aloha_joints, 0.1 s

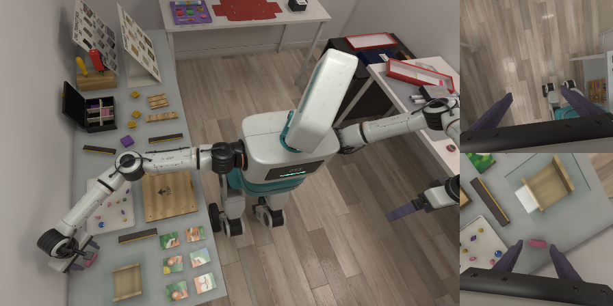R joints 98 99 -102 55 -89 86 -95, 226 -772 66, 0 0 -100, 78 -63 0, 72. L joints -18 140 49 87 139 -107 35, 379 276 425, 0 0 -100, 0 -100 0, 128. Torso joints 306. Base. Camera 470 -393 1121, -48 20 -85, 23 97 10
[-0.311, 2.452, 0.848, 1.524, 2.424, -1.860, 0.607, 1.00, 1.717, 1.721, -1.777, 0.952, -1.547, 1.509, -1.655, 0.56, 0.306, 0.000, 0.000, 0.000]

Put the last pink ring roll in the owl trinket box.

[-0.311, 2.452, 0.848, 1.524, 2.424, -1.860, 0.607, 1.00, 1.713, 1.723, -1.779, 0.961, -1.548, 1.499, -1.647, 0.56, 0.306, 0.000, 0.000, 0.000]
